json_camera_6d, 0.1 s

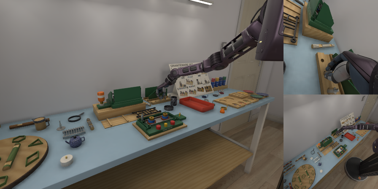R 140 20 1006, 1 96 29, -96 -7 26, 5, tips 13 29 105, 19 45 104, 5 47 106, -8 33 51, -18 33 47. Base. Camera 355, -1 -96 -29
{"arm": {"position": [0.140, 0.020, 1.006], "rotation": [-0.269, 0.285, -0.920, -0.963, -0.074, 0.259], "gripper": 0.005, "thumb": [0.013, 0.029, 0.105], "index": [0.019, 0.045, 0.104], "middle": [0.005, 0.047, 0.106], "ring": [-0.008, 0.033, 0.051], "little": [-0.018, 0.033, 0.047]}, "base": [0.000, 0.000, 0.000]}

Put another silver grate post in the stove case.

{"arm": {"position": [0.140, 0.020, 1.006], "rotation": [-0.269, 0.284, -0.920, -0.963, -0.074, 0.259], "gripper": 0.000, "thumb": [0.013, 0.035, 0.103], "index": [0.019, 0.043, 0.104], "middle": [0.005, 0.043, 0.104], "ring": [-0.009, 0.034, 0.050], "little": [-0.017, 0.034, 0.046]}, "base": [0.000, 0.000, 0.000]}
